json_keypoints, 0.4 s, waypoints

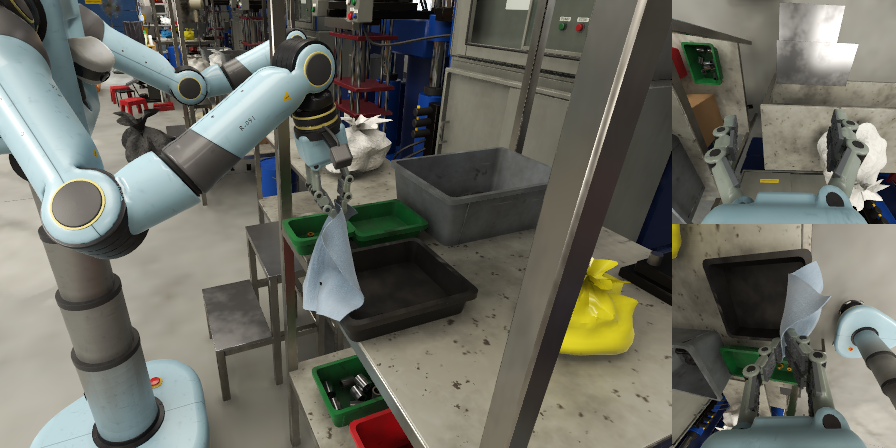R 470 -441 197, 24 3 -97, -97 2 -24, 3. L 615 241 166, 0 0 -100, 0 100 0, 104. Camera 226 -1023 497, 34 82 -46, 93 -38 1
{"right": {"points": [442.2, -444.6, 313.5, 481.5, -440.9, 199.6, 459.5, -440.5, 194.3]}, "left": {"points": [614.9, 241.0, 286.1, 614.7, 302.9, 166.1, 614.7, 178.9, 166.1]}}

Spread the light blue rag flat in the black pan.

{"right": {"points": [392.6, -440.7, 286.9, 419.0, -442.0, 169.4, 399.2, -441.9, 166.7]}, "left": {"points": [614.7, 240.8, 286.1, 614.7, 302.9, 166.2, 614.6, 178.9, 166.1]}}
